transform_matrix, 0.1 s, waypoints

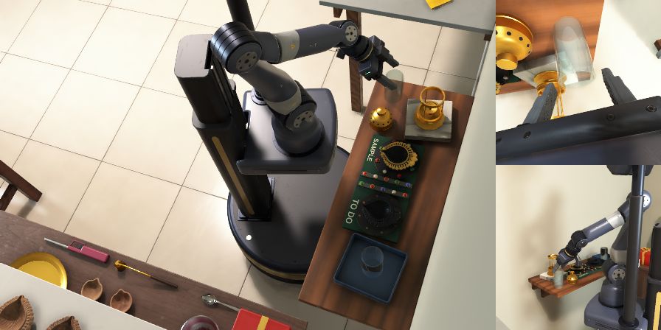R 343 96 110, 61 -6 -79, 8 100 -1, 68. Camera 279 -880 1514, -21 43 -88, 98 9 -19
matrix: -0.788 0.079 0.611 0.343 0.057 0.997 -0.055 0.096 -0.613 -0.009 -0.790 0.110; gripper: 0.068

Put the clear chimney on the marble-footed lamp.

matrix: -0.786 0.094 0.611 0.349 0.073 0.996 -0.059 0.095 -0.613 -0.002 -0.790 0.101
